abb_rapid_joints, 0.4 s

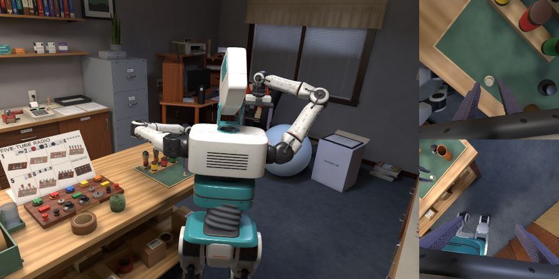R joints 148 35 -108 102 -42 98 -117, 341 -150 406, 0 0 -100, 0 -100 0, 128. L joints 86 48 -98 102 -95 80 -21, 458 230 59, 0 0 -100, 97 25 0, 42. Torso joints 382. Base. Camera -1086 44 884, 93 3 -37, 5 -100 5
T_ROB_R: MoveAbsJ [148.1,35.5,-108.4,102.4,-41.6,98.4,-117.3], vmax, fine, tool0;
T_ROB_R: g_MoveTo 128.0;
T_ROB_L: MoveAbsJ [86.2,48.4,-97.5,102.4,-94.7,80.3,-20.9], vmax, fine, tool0;
T_ROB_L: g_MoveTo 42.2;
Set_torso [381.6];
Set_base [0.0,0.0,0.0];

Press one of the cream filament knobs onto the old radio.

T_ROB_L: MoveAbsJ [83.4,47.8,-98.5,101.0,-97.0,77.5,-21.2], vmax, fine, tool0;
